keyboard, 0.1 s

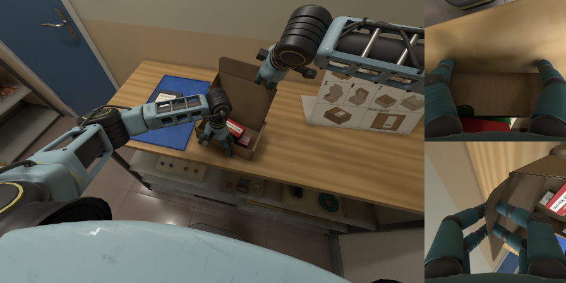R 165 301 439, 6 75 66, -37 63 -68, 0, tips 19 -8 127, 19 8 128, -19 3 126, -19 -11 129. L 16 554 341, -1 100 -2, -88 0 47, 112, tips 18 66 131, 19 -66 131, -19 -67 131, -19 67 131. Base. Head 14 57. Camera 1428, 0 84 54, 100 0 0

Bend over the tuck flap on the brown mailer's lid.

R> f1 s2 i3 l2
